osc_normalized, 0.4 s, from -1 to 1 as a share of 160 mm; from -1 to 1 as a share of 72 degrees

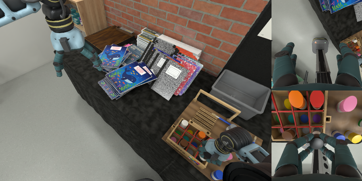R 199 -378 118, 0 0 -100, -81 -59 0, 12, tips 19 -14 130, 19 14 131, -19 14 130, -19 -14 130. L 503 96 486, 0 0 -100, 0 -100 0, 112, tips 19 66 131, 19 -66 131, -19 -66 131, -19 66 131. Base. Camera 127 -18 779, 62 -13 -78, -21 -98 0

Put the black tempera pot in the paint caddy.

[-0.002, -0.005, -0.123, 0.002, 0.011, 0.000, 1.00, 0.000, 0.000, 0.000, 0.000, 0.000, 0.000, 0.000, 0.000, 0.000, 0.000, 0.000, 0.000, 0.000, 0.000, 0.000, 0.000, 0.000, 0.000, -1.00, 0.000, 0.000, 0.000, 0.000, 0.000, 0.000, 0.000, 0.000, 0.000, 0.000, 0.000, 0.000, 0.000, 0.000, 0.000]
